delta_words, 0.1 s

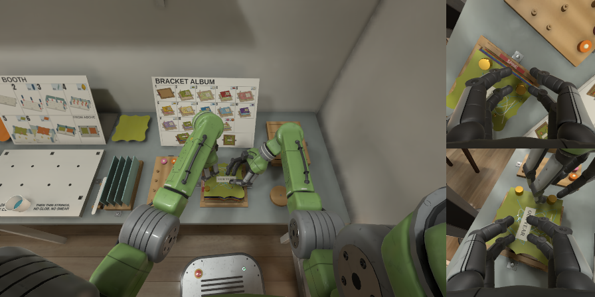R 40 697 325, -67 71 -23, -34 -1 94, 20, tips 19 -18 147, 18 18 147, -18 19 147, -18 -18 147. L -73 704 355, -11 99 -8, -59 -1 80, 29, tips 18 22 146, 18 -22 146, -18 -22 146, -18 22 147. Base. Head -5 57. Camera 775, 0 84 55, 100 0 0

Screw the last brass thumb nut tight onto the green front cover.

R down 6 near 2 tipaway 0 open 1t500500500i500501500m500500500r500497502 L right 6 down 1 near 4 ccw 28 close 1t500500500i500500500m500500500r500500500 B500500500
